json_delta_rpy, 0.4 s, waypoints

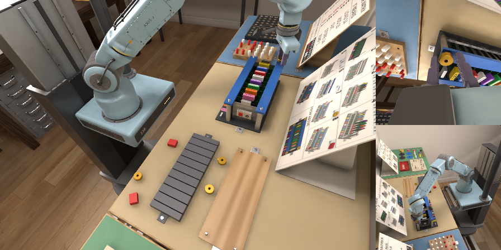R 572 354 112, 1 0 -100, 46 -89 0, 31. Base. Camera 632 -383 567, -37 53 -76, 88 46 -11

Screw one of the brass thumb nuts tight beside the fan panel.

{"arm": {"position": {"x": -7.3, "y": -11.1, "z": 0.0}, "rotation": {"roll": 0.0, "pitch": 0.0, "yaw": 51.6}}, "base": {"forward": 0.0, "left": 0.1, "turn_left": 0.0}}
